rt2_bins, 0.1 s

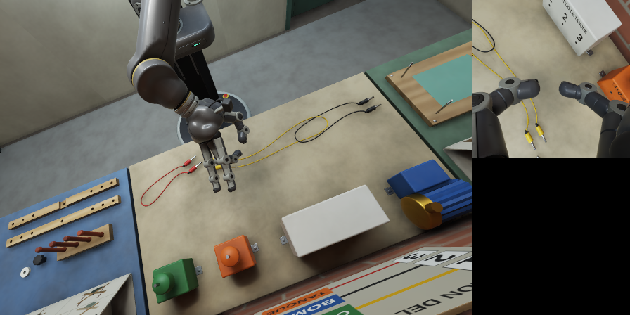R 715 106 235, 45 45 -77, 80 -59 12, 24, tips 0 -27 158, 30 125 157, 0 20 160, -30 125 157. Base. Camera 979 91 761, -42 -1 -91, 32 93 -16

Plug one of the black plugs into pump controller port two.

0 128 128 127 128 128 128 224 128 127 127 128 128 129 128 123 127 128 128 129 128 128 128
